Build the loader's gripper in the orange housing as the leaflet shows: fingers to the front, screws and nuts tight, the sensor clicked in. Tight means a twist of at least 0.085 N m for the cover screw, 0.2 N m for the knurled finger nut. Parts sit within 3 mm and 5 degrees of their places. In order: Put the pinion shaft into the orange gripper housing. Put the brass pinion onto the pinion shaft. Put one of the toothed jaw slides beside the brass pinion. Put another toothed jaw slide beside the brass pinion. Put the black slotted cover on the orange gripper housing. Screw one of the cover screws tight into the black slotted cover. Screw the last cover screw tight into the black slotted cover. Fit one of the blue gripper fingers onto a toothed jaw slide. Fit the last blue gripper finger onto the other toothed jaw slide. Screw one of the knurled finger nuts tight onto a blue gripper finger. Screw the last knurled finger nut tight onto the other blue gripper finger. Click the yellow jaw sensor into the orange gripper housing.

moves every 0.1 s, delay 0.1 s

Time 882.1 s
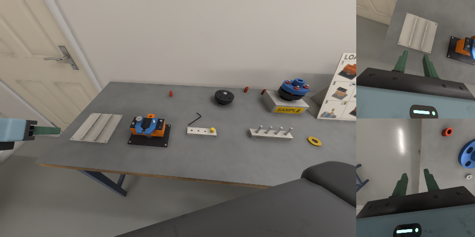C548 R714585257501600500487500599041e647538219 L402576306501581559600500499038e360534209 E486547

B499474520
B500470523
B500468526
B500466527
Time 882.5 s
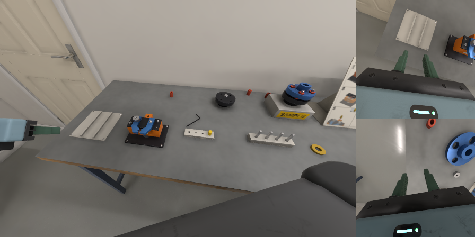C548 R714586257500600500487500599041e647538219 L401575306501581559600500499038e360534208 E486547

B499464529
B499464529
B500465528
B500467526
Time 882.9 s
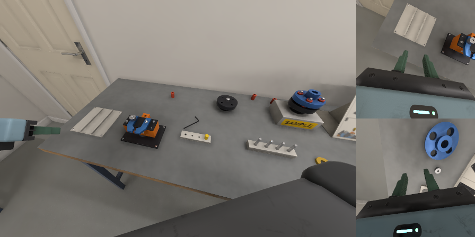C548 R714586257500600500487500599041e647538220 L401575306501581559600500499038e360534209 E486547

B500469524
B499473522
B499478518
B499484513
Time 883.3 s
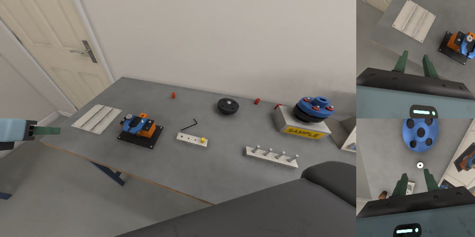C548 R714586257500600500487500599041e646538218 L401575305501581559600500499038e358534209 E486547

B500489509
hold
hold
hold
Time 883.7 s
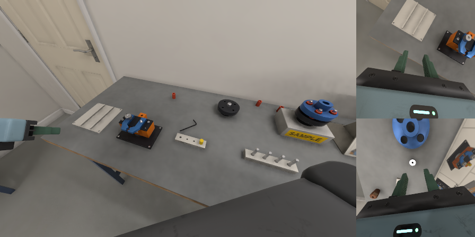C548 R714586257500600500487500599041e647538219 L401575305501581559600500499038e360534208 E486547

hold
hold
hold
hold
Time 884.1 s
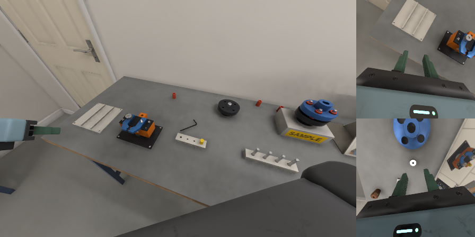C548 R714586257500600500487500599041e647538219 L401575306501581559600500499038e360534208 E486547

hold
R501505496
R502512493500499500500
R502522493
R501529496
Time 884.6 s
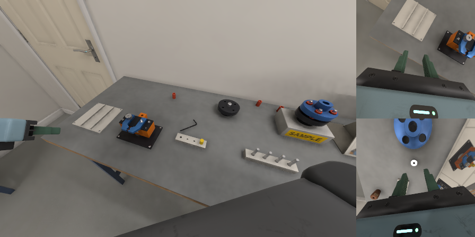C548 R715589255500600500486500599041e647540218 L401575306501581559600500499038e360534208 E486547

R500533498
R500533499
R500533500e501516501
R500531500e501516502
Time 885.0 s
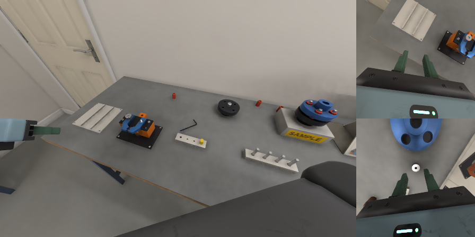C548 R715604254500600500486500599041e647546218 L401575306501581559600500499038e360534208 E486547

R500524500
R500516500
R500508500
hold
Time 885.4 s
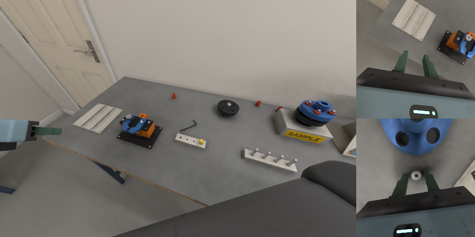C548 R714614255500600500486500599041e647550219 L401576306501581559600500499038e360534209 E486547

hold
hold
R500500500500500500460
R500500500500500501460
R500500500500500501464
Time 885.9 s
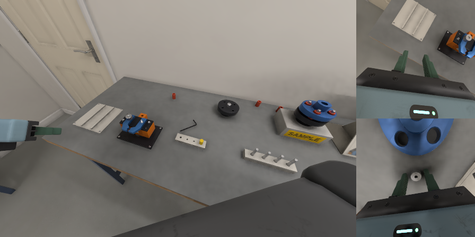C548 R715614255500600500486500599036e647550219 L401576306501581559600500499038e360534209 E486547

hold
hold
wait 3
R500493500
R498484501
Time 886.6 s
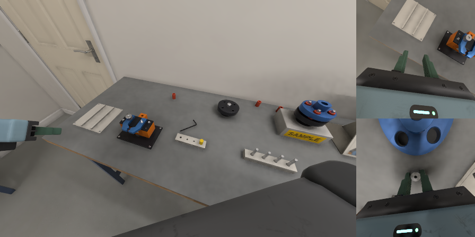C548 R714614255499600500486500599024e647550219 L401576306501581559600500499038e360534209 E486547

R493472503500498500500
R485463507500496500500
R474461513500494500500e496487482
R465464518500493500500e494490480
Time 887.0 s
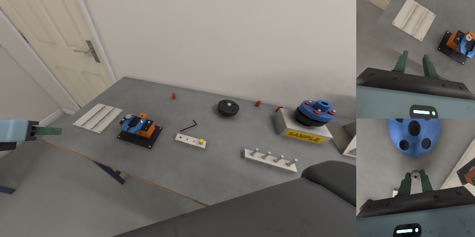C548 R710601257500600500482500598024e647545215 L401576306501581559600500499038e360534209 E486547

R458469521500491500500e494491481
R454473522500490501500e495492485
R452478522500489501500e496495489
R451481523500489501500e498496494
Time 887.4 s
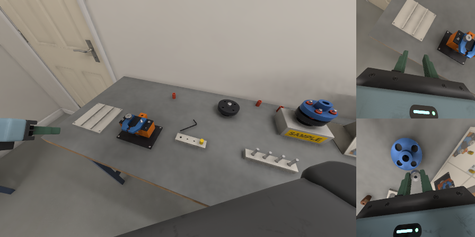C548 R693587266501600500469500595024e644540207 L401575306501581559600500499038e360534208 E486547

R450484523500489501500e499497497
R449486523500489501500
R449488523500489501500e500488504
R448489522500489501500e501486508
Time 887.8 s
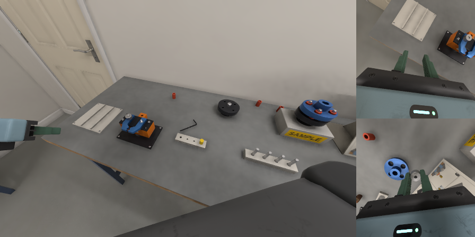C548 R672580276501600500454500589024e644538205 L401576306501581559600500499038e360534209 E486547

R447491522500489501500e502492509
R447491522500489501500e504498514
R447492521500489501500
R447493521500488501500e504491521
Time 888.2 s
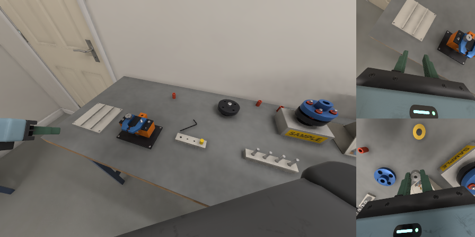C548 R650575285501600500440500580024e644534209 L401575305501581559600500499038e360534208 E486547

R447493520500488501500
R446494519500489501500
R446495519500489501500
R447496519500488501500
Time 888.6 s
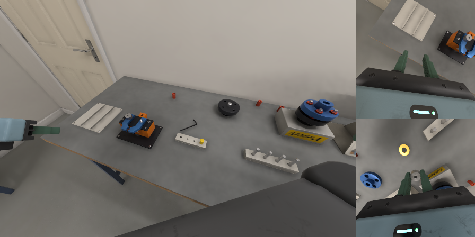C548 R627572294501600500428500569024e646532219 L401575305501581559600500499038e360534208 E486547

R447496518500488501500
R446496517500489501500
R446497516500489501500
R447497516500489500500
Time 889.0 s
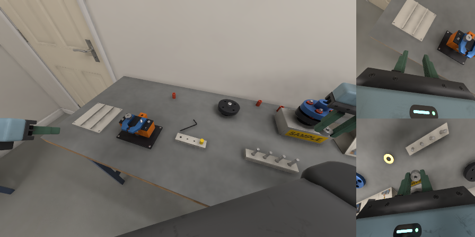C548 R601570303500600500416500554024e647537245 L401575305501581559600500499038e360534208 E486547

R447497516500488500500
R446498516500488501500e479518565
R446498515500489501500e471513562
R446498515500489500500e466508559
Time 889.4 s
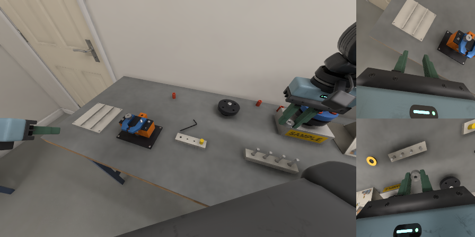C548 R581569309500600500408500540024e641544266 L401575306501581559600500499038e360534208 E486547

R445500514500489500500e464503553
R444500513500488501500e463494546
R445500512500488501500e463485539
R445500512500489501500e462478534
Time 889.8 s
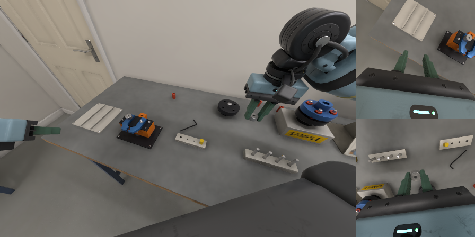C548 R554569316500600500402500522024e622543294 L401575306501581559600500499038e360534208 E486547

R445500512501489501500e460475530
R445502511500489501500e458478527
R444502511500489501500e454487526
R444502511500488501500e449495525
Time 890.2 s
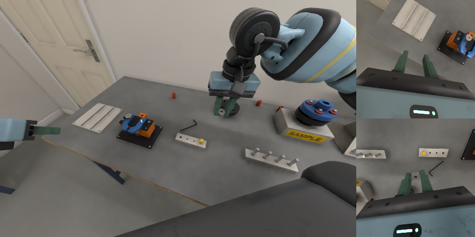C548 R533570321500600500400500508024e608535303 L401575306501581559600500499038e360534209 E486547

R444504510500488501500e450499521
R444504509501489501500
R444504508501489501500
R444507508500489501500
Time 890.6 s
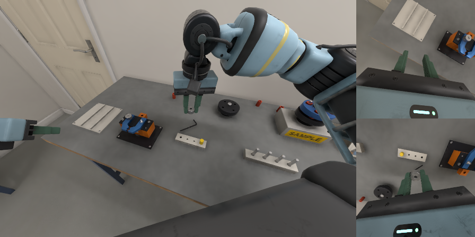C548 R509571325500600500400500491024e586533313 L401575306501581559600500499038e360534208 E486547

R444507508500489501500
R444508507500489501500
R444510507500489501500
R446512507500489501500
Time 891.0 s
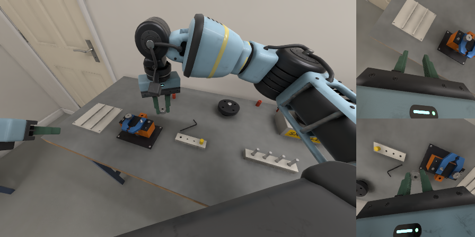C548 R482575328500600500404500473024e556535315 L401575306501581559600500499038e360534209 E486547

R453516506501490501500
R463517504501492501500
R479511502
R493504502500499501500
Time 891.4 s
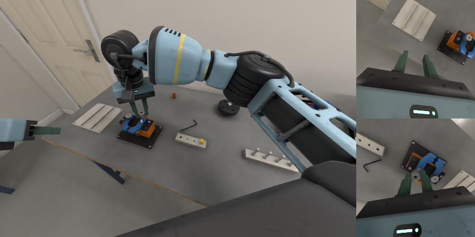C548 R467581330500600500407501462024e542537312 L401575306501581559600500499038e360534208 E486547

hold
hold
R498505500
R495510500500499500500
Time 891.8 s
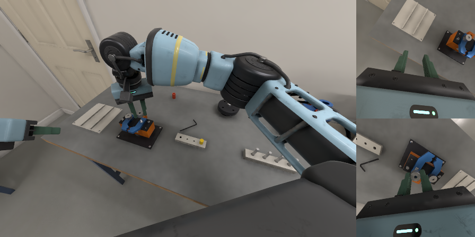C548 R466582330500600501407500462024e540538312 L401575306501581559600500499038e360534208 E486547

R496509500
hold
hold
hold
R500500500500496500500
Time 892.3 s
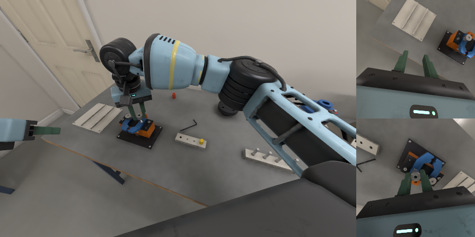C548 R465584330500600501408500462024e539539312 L401575306501581559600500499038e360534208 E486547

R500500500500492500500
R501500500500487500500
R501501501500483500500
R501501501500482500500
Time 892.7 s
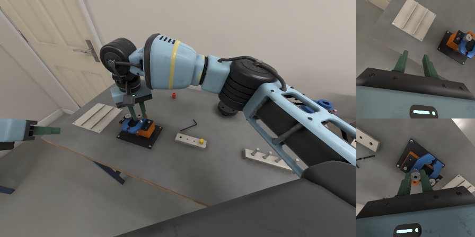C548 R465584330500600500414500449024e540539312 L401575306501581559600500499038e360534208 E486547

R501501500500482500500
R501500500500482499500
R500501500501483499500
R500503500501488500500
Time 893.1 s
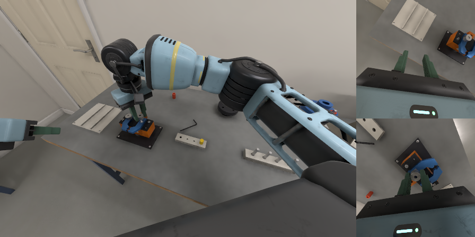C548 R466584331501600500431501428024e539539312 L401575306501581559600500499038e360534208 E486547

R500506500500494500500
hold
hold
R500500500
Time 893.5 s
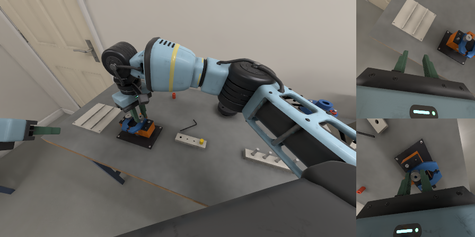C548 R466586331501600500438501422024e539540312 L401575306501581559600500499038e360534208 E486547

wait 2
R500500500500497500500
R500500500500493500500
R500500500501489500500
R500500500501487500500
